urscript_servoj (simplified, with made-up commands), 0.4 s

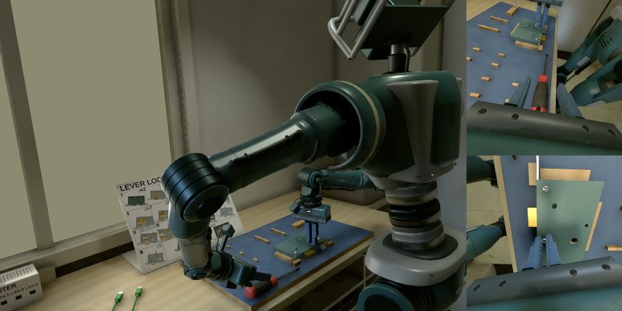R joints 33 19 -71 111 -141 102 151, 303 -27 56, 0 0 -100, 97 26 0, 8. L joints 30 81 -83 104 -25 46 -129, 258 255 77, 0 -87 -49, -100 0 0, 50. Torso joints 487. Base. Camera -350 806 550, 76 -62 -19, -64 -77 -7
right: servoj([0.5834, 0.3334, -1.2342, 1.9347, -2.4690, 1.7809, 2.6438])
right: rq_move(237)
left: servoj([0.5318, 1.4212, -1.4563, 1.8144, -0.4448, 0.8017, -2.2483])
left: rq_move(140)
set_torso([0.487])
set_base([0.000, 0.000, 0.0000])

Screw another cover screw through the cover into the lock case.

right: servoj([0.5471, 0.3200, -1.1970, 1.9333, -2.5043, 1.8045, 2.7952])
right: rq_move(202)
